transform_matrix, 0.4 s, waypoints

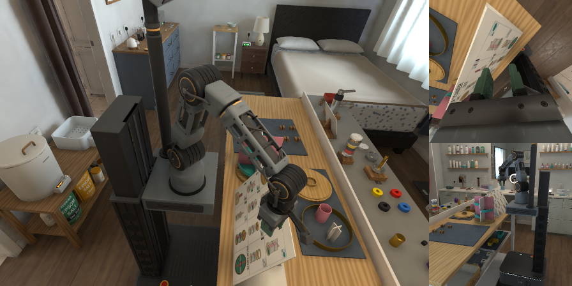R 356 -262 301, 0 0 -100, -73 -69 0, 33. Base. Camera 196 -631 900, -4 77 -64, 100 7 3
matrix: 0.686 -0.728 -0.002 0.356 -0.728 -0.686 -0.003 -0.262 0.001 0.003 -1.000 0.301; gripper: 0.033
base: 0.000 0.000 0.000

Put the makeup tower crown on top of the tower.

matrix: 0.711 -0.703 0.002 0.461 -0.703 -0.711 -0.002 -0.158 0.003 0.000 -1.000 0.307; gripper: 0.082
